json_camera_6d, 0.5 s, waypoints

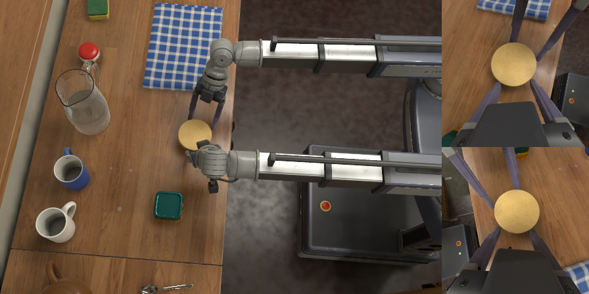R -56 -78 1350, -24 72 65, -91 -40 10, 64. L -61 10 1317, -19 -12 97, 95 -27 15, 64. Camera 1276, 5 -35 -93
{"right": {"position": [-0.056, -0.078, 1.350], "rotation": [-0.336, 0.569, -0.750, -0.910, -0.402, 0.103], "gripper": 0.064}, "left": {"position": [-0.061, 0.010, 1.317], "rotation": [-0.240, -0.956, -0.167, 0.952, -0.266, 0.154], "gripper": 0.064}}

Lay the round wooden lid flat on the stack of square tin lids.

{"right": {"position": [-0.066, -0.048, 1.302], "rotation": [-0.260, 0.385, -0.885, -0.917, -0.386, 0.101], "gripper": 0.062}, "left": {"position": [-0.071, 0.028, 1.273], "rotation": [-0.183, -0.902, -0.391, 0.957, -0.254, 0.140], "gripper": 0.062}}
